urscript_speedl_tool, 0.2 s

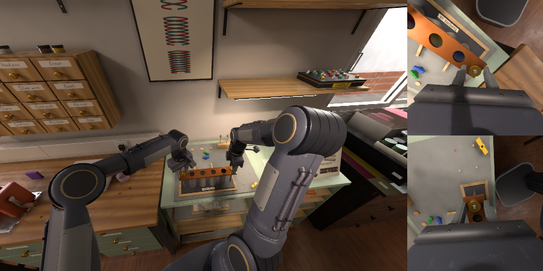R 153 589 449, -1 100 0, 4 0 -100, 40. L -108 586 417, -1 100 0, -76 -1 -65, 40. Base. Camera 738, 0 63 77, 100 0 0

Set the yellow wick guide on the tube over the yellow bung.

speedl(in_tool([0.000, 0.000, 0.000, 0.00, 0.00, 0.00]), a=5) # right
rq_move(162) # right
speedl(in_tool([0.000, 0.000, 0.000, 0.00, 0.00, 0.00]), a=5) # left
rq_move(162) # left
set_base([0.000, 0.000, 0.00])
